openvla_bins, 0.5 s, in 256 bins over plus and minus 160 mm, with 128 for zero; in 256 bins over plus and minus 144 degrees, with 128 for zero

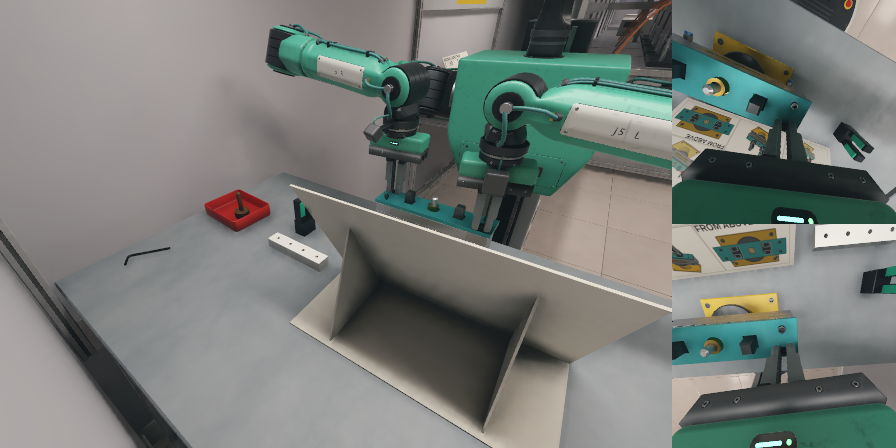R 128 -80 702, 2 83 55, -85 -28 45, 9. L 263 -2 578, 2 84 55, 92 20 -34, 9. Base. Camera 474, -2 -83 -55

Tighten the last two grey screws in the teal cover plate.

128 128 128 129 172 158 0 128 128 129 129 172 157 0 128 128 128
